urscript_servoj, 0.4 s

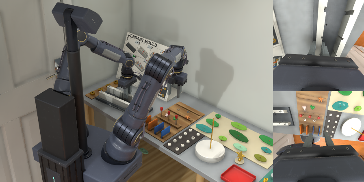R joints -1 8 8 100 -21 77 15, 402 -239 218, -1 0 -100, 0 -100 0, 40. L joints -3 44 16 91 -37 58 -56, 501 107 40, -1 0 -100, -100 9 1, 18. Torso joints 475. Camera -1077 -991 1236, 71 47 -52, 55 -84 0
servoj([-0.0194, 0.1390, 0.1339, 1.7418, -0.3740, 1.3376, 0.2546]) # right
rq_move(162) # right
servoj([-0.0592, 0.7721, 0.2741, 1.5946, -0.6402, 1.0051, -0.9806]) # left
rq_move(214) # left
set_torso([0.475])

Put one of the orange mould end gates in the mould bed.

servoj([-0.0605, 0.7742, 0.2737, 1.5931, -0.6407, 1.0050, -0.9792]) # left
rq_move(180) # left
